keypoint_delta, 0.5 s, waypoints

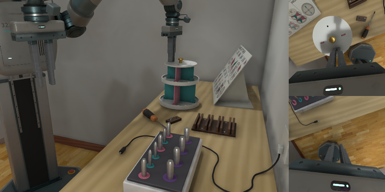R -283 184 671, 0 100 0, -74 0 -67, 22. L 135 223 1224, 0 100 0, -59 0 -81, 8. Base. Camera 456, 0 32 95, 100 1 0

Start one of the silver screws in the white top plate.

R501500501499500499499500499 L500501500497500527504500472 B500500500
